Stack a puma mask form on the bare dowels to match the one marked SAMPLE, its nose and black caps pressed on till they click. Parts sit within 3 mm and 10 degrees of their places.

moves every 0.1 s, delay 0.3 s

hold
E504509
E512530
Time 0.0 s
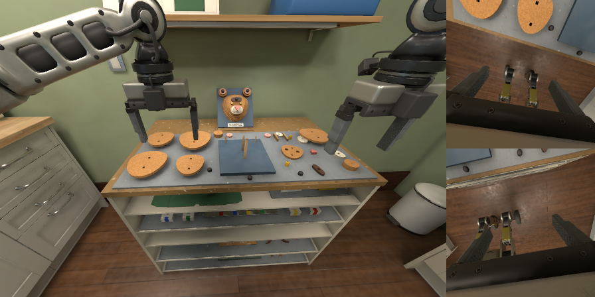C535 R565548316500600500599500511110e610496259 L465551330500600500599500511110e408519291 E494535

E521552
E524561
E519547
hold
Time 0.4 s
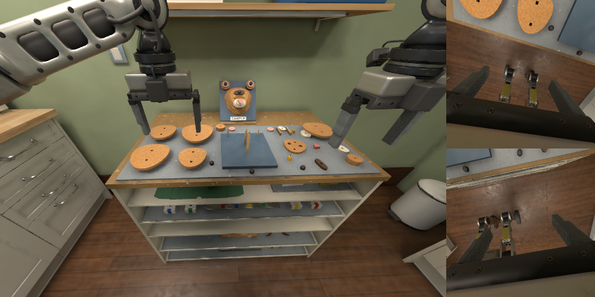C539 R567547314500600500600500508110e611495257 L467549331500600500600500508110e410518294 E496539

hold
hold
hold
hold
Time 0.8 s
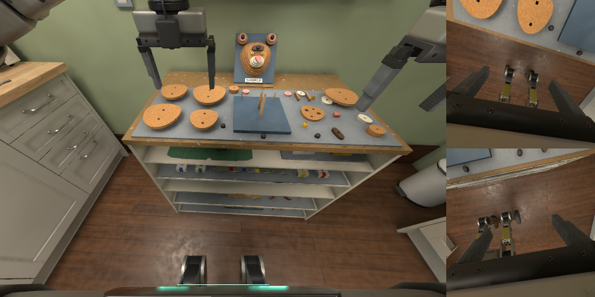C550 R574543310500600500600500500110e613492249 L475546334500600500600500500110e415515302 E500550

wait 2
R500504500e500504500 L500504500e500504500
R500512500e500512500 L500512500e500512500
R500519500e500519500 L500519500e500519500
R500520500e500521500 L500520500e500521500
R500517500e500518500 L500516500e500517500
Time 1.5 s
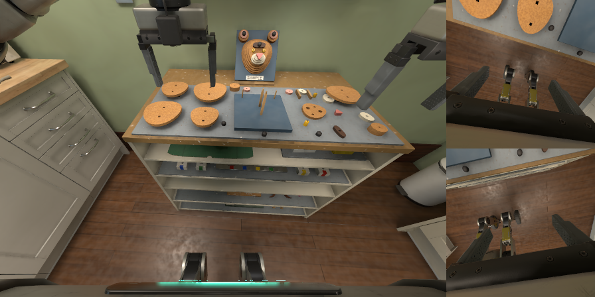C550 R574544310500600500600500500110e613492249 L475546334500600500600500500110e415515302 E500550

R500510500e500510500 L500510500e500510500
hold
hold
R500500500 L500500500
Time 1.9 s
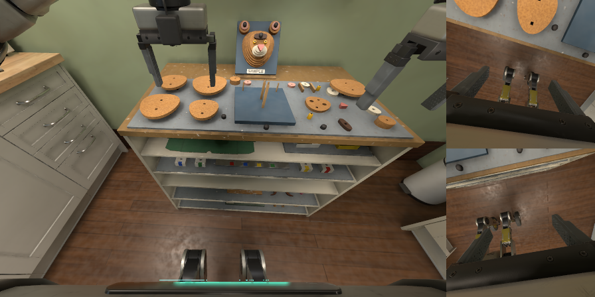C550 R574544310500600500600500500110e613492249 L475546334500600500600500500110e415514302 E500550

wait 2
B500500497
B500500490
B500500479
L501500500 B500500468
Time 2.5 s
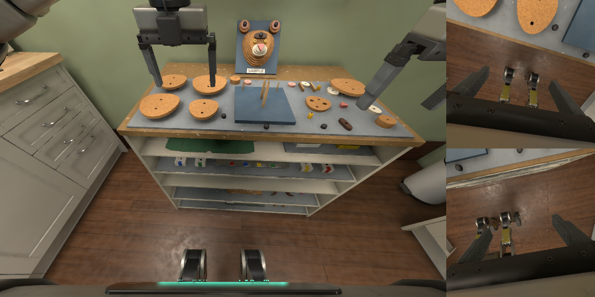C550 R574544310500600500600500500110e613492249 L475546334500600500600500500110e415515302 E500550

R501500499 B500500458
L501500500 B500500450
B500500442
B500500435
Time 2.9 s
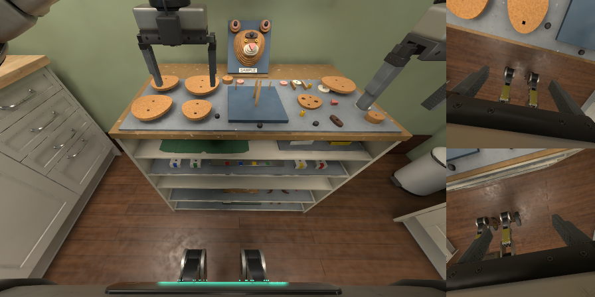C550 R574544310500600500600500500110e613492247 L475546334500600500600500500110e417515304 E500550

L501500500 B500500429
R501500500 B500500425
B500500422
B500500421
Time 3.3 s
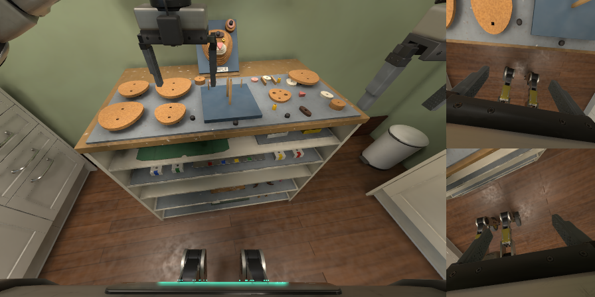C550 R574544310500600500600500500110e614492245 L476546334500600500600500500110e418515305 E500550

B500500421
B500500422
B500500425
B500500429
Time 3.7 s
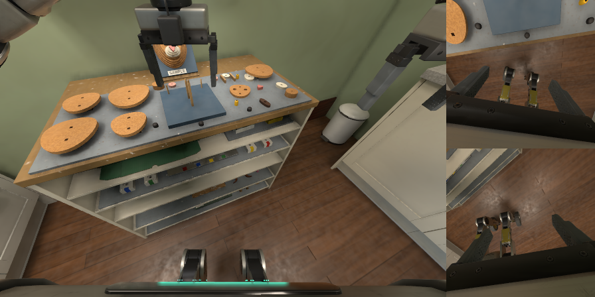C550 R574544310500600500600500500110e614492245 L476546334500600500600500500110e418515305 E500550

B500500434
B500500441
B500500449
R499500500 L499500500 B500500458
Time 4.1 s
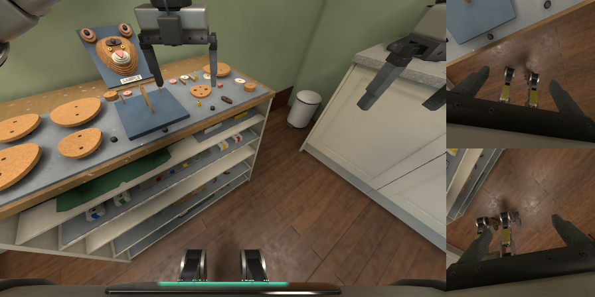C550 R574544310500600500600500500110e614492246 L476546334500600500600500500110e417515304 E500550

B500500467
B500500478
L499500500 B500500488
R499500501 B503500497
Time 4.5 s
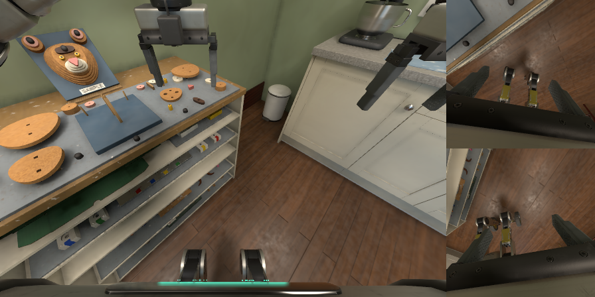C550 R574544310500600500600500500110e613492247 L476546334500600500600500500110e416515303 E500550

B511500500
B523500500
B536500500
B547500500
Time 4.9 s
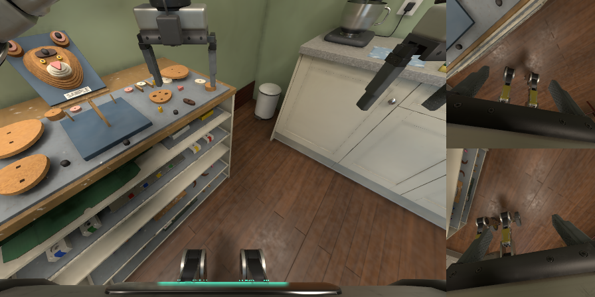C550 R574544310500600500600500500110e613492249 L475546334500600500600500500110e415515303 E500550

B555500500
B560500500
B563500500
B564500499
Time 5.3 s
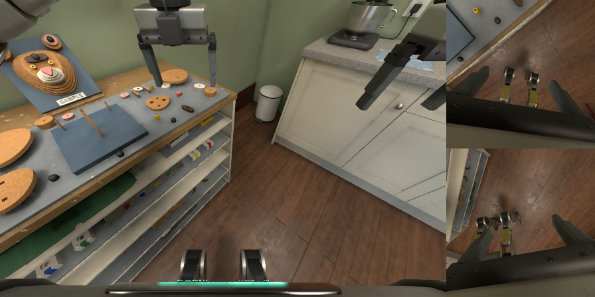C550 R574544310500600500600500500110e613492252 L475546334500600500600500500110e415515306 E500550

B562500499
B557500500
B550500500
B542500500
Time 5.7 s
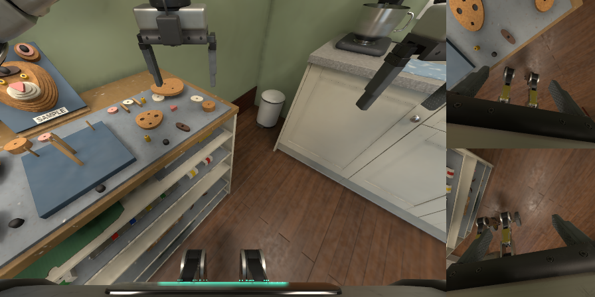C550 R574544310500600500600500500110e613492252 L475546334500600500600500500110e415515306 E500550

B531500500
B519500500
hold
B500500504
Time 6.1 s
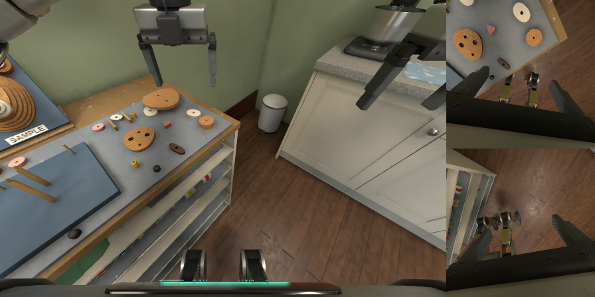C550 R574544310500600500600500500110e613492250 L475546334500600500600500500110e415515303 E500550

B499500511
B500500518
B500500525
R499500500 L499500500 B500500532
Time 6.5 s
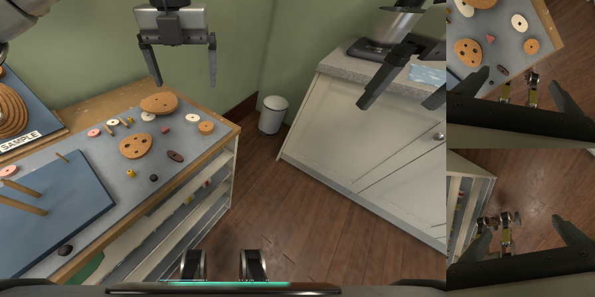C550 R574544310500600500600500500110e612492250 L475546334500600500600500500110e415515302 E500550

B501500538
B501500544
R500500501 L499501500 B500500551
B500500556
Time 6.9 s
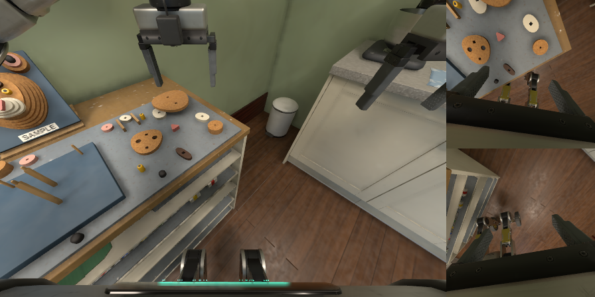C550 R574544310500600500600500500110e613492249 L475546334500600500600500500110e415515302 E500550

B500500561
B500500566
B500500570
R499500500 B500500574
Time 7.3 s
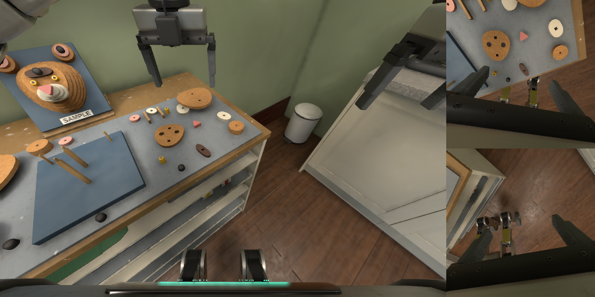C550 R574544310500600500600500500110e612491252 L475546334500600500600500500110e413515300 E500550

B500500577
B500500580
B500500582
B500500583
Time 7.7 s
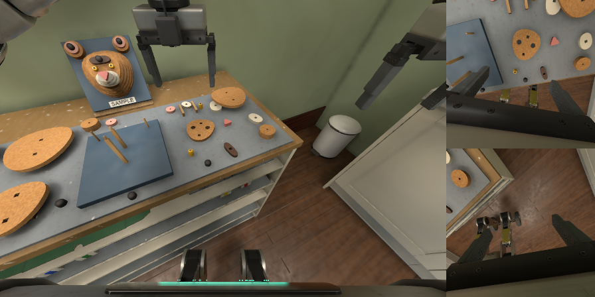C550 R573544310500600500600500500110e612491253 L475546334500600500600500500110e412515300 E500550

B500500584
B500500584
B500500584
B500500583
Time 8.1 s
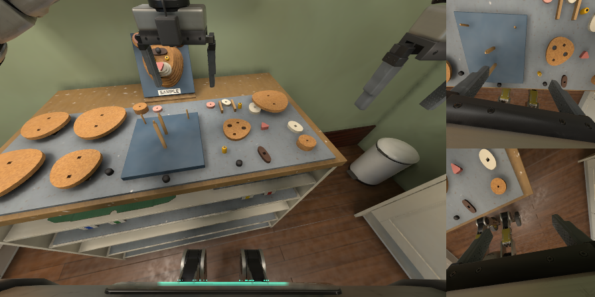C550 R573544310500600500600500500110e611491253 L475546334500600500600500500110e412515299 E500550

B500500581
B500500579
B500500576
B500500573
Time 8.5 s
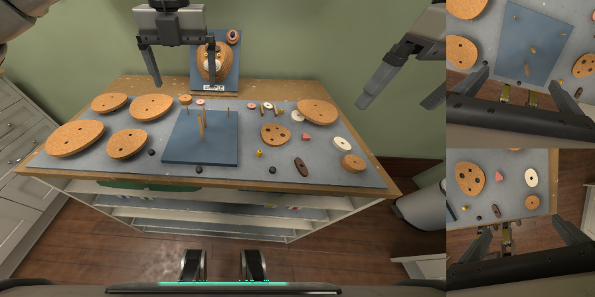C550 R573544310500600500600500500110e612491249 L475546334500600500600500500110e415515302 E500550

B500500569
B500500565
B500500560
B500500554
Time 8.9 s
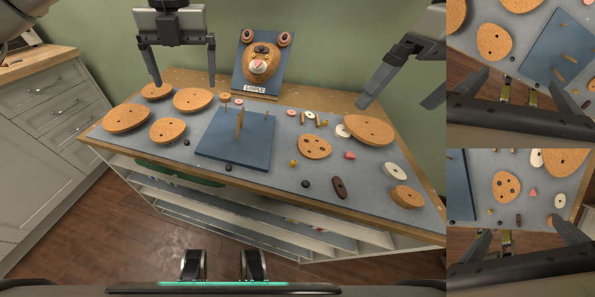C550 R573544310500600500600500500110e612491252 L475546334500600500600500500110e413515300 E500550

B500500548
B500500543
B500500537
R501500499 B500500530
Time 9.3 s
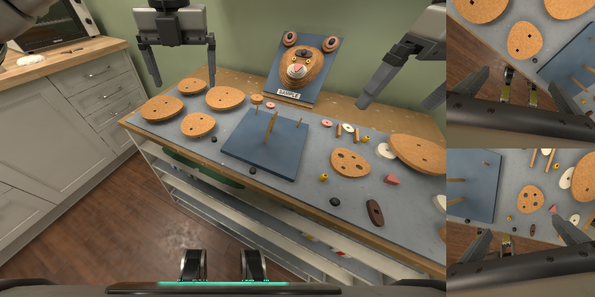C550 R573544310500600500600500500110e612491251 L475546334500600500600500500110e413515301 E500550

B500500522
L501499500 B500500515
B500500509
L501500500
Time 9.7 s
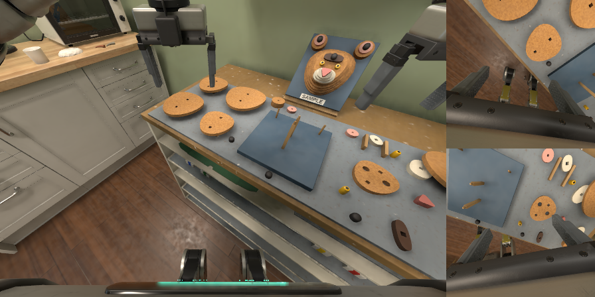C550 R574544310500600500600500500110e613492250 L475546334500600500600500500110e414515302 E500550

hold
hold
hold
hold
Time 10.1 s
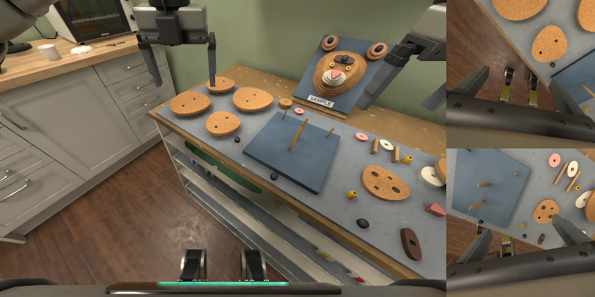C550 R574544310500600500600500500110e613492249 L475546334500600500600500500110e415515302 E500550

L501500500500500499500
L505500500499500497500
L510500500498499495500
L517500500497499492500
L523499501497499488500e503504502
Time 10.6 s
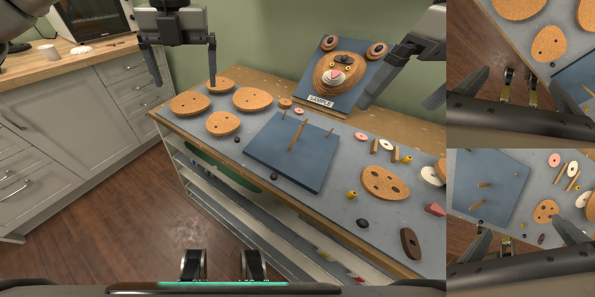C550 R574544310500600500600500500110e613492249 L476546334501600500600499500110e415515302 E500550

L528497501495498485500e504503502
L533494501494497482500e505505503
L538490502493496479500e505508503
L542486503491494476500e507509504
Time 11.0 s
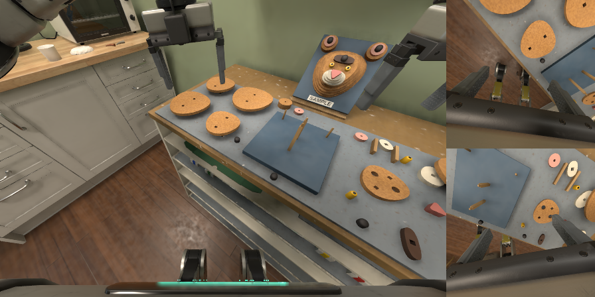C550 R574544310500600500600500500110e613492249 L484546334515599496599485502110e417517303 E500550

L544481505490493473500e508512505
L545474509489491471500e509512505
L545467513486489469500e509512504
L544460517483487467500e512514505
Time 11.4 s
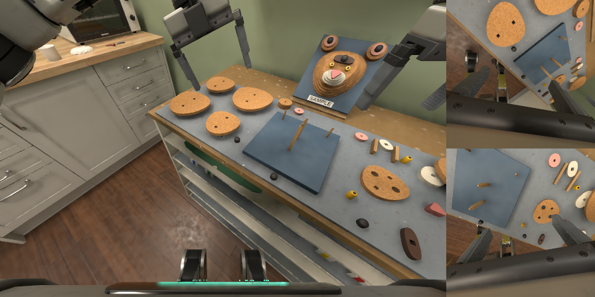C550 R574544310500600500600500500110e613492249 L501541335547587486588455513110e420520305 E500550

L540455522480486465500e513516505
L536450526474484463500e514517505
L531446528466484462500e516521504
L526448525458487464500e519523504
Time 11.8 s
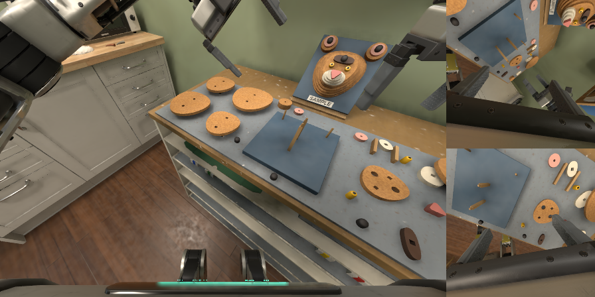C550 R574544310500600500600500500110e613492249 L520525342583552482555426540110e426526307 E500550

L521454521452493466500e520524502
L517462519447499468500e522524501
L513470521443504470500e525525500
L509478526440507471500e525524499
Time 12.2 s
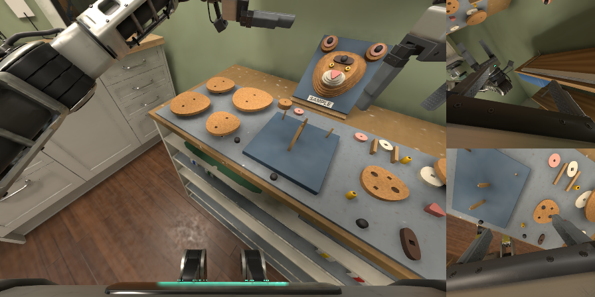C550 R574544310500600500600500500110e613492249 L533503353599493490505445584110e434535309 E500550

L505488534437509472500e522521497
L502496541436510474500e519514497
L498500543439508479500
L495501540445505485500
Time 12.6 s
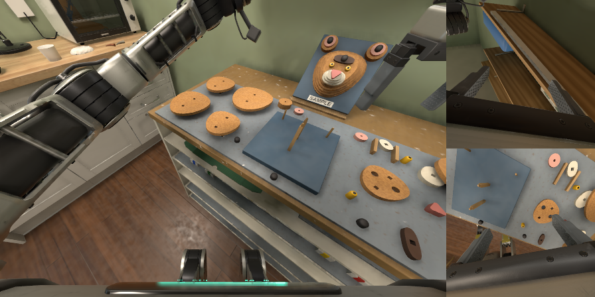C550 R574544310500600500600500500110e613491249 L538491363586450511504528596110e444544309 E500550

L491500533452502489500
L488501527456499491500
L486504522458498492500
L486508515460497493500e492481502
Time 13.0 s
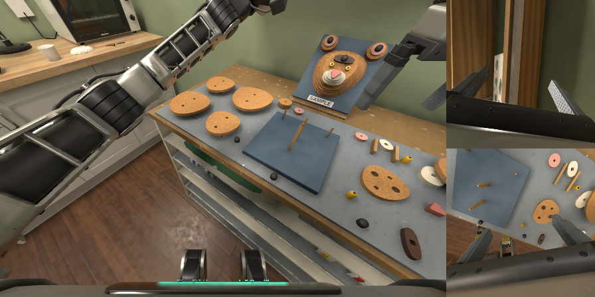C550 R574544310500600500600500500110e613492249 L536491381574453549529587540110e446542309 E500550

L486512510462496493500e491481501
Re500500500 L485515506463495494500e492480500
L483519504464493495500e494481500
L480524504465491497500e497485499
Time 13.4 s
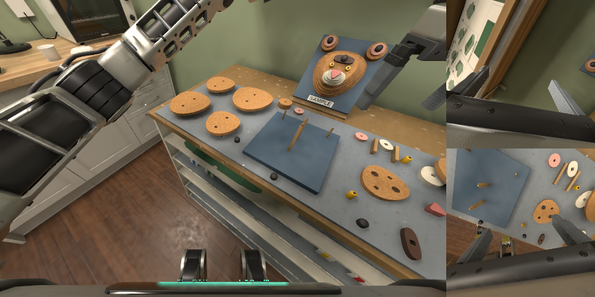C550 R574544310500600500600500500110e613492249 L531493389568478570539592490110e443536309 E500550

L476529506467490499500
L475533507468491501500
L476535504469493502500
L478538499470496503500e507496499
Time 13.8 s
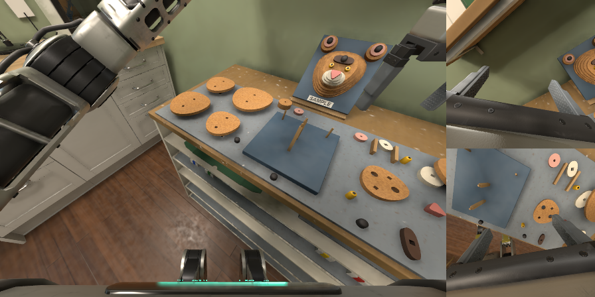C550 R574544310500600500600500500110e613492249 L523503392559519579550568446110e441528309 E500550

L482537493472499503500e510500500
L487536488474502503500
L490532485477504504500
L492528482480506504500
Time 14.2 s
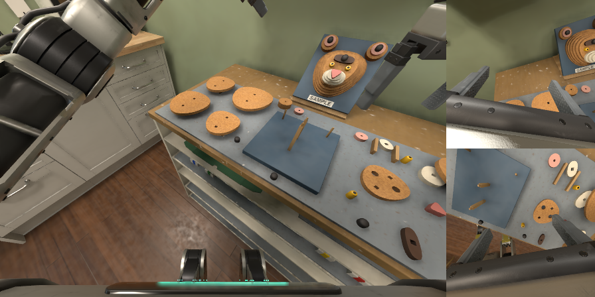C550 R574544310500600500600500500110e613492249 L512519392552554566554539426110e444526309 E500550

L495525481483507504500
L497522482486508504500
L498518484489509504500
L499515486491508503500e509502499
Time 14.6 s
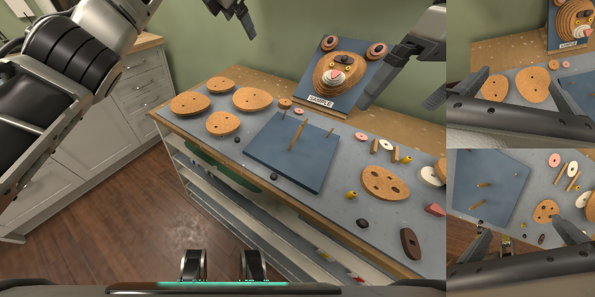C550 R574544310500600500600500500110e613492249 L508532385552575541547515413110e446525309 E500550

L499511489493507502500
L500509492495505502500
L500504495
L499501498499501501500
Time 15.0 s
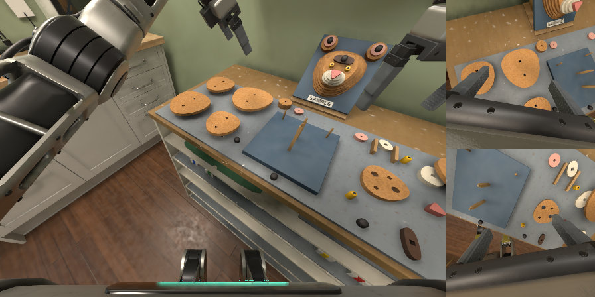C550 R574544310500600500600500500110e613492249 L508540378552582522536502407110e449526309 E500550

hold
L500500500
hold
hold
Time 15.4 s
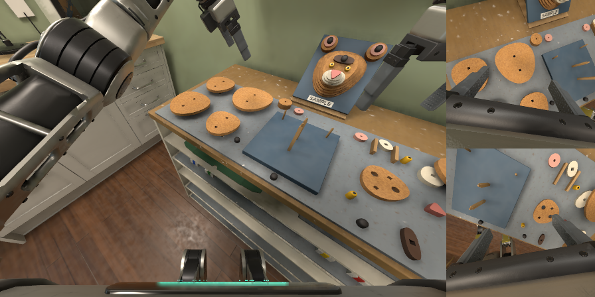C550 R574544310500600500600500500110e613492249 L508541377551584517532500405110e450526309 E500550

R501500500
R503499501501501501500
R506498502502501502500
R509498504503501503500
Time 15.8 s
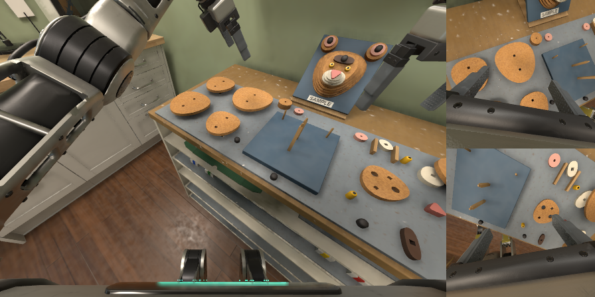C550 R574544310500600500600500500110e613492249 L508541377551584517532500405110e450525308 E500550

R512497505504502503500e506507491
R514497505505503504500e506507488
R516497506506503505500e508511487
R519497507507503506500e510516486
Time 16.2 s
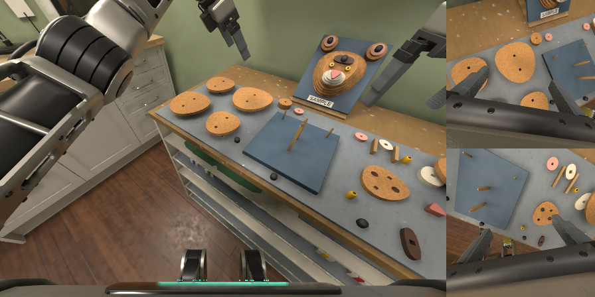C550 R577543311496600505600504498110e615495246 L508542377551584517532500405110e450525308 E500550

R521498508508503507500e511519486
R522499508508502508500e512523486
R522501509508502508500e511525489
R521504511509501508500e511529490
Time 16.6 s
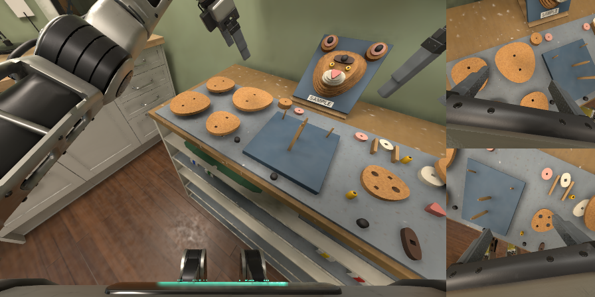C550 R585541314487598515599514494110e619501240 L508541377551584517532500405110e450525308 E500550

R520506513510501509500e510531493
R518508515510500509500e509534497
R513510517510498509500e507535503
R508512520510497509500e506537507
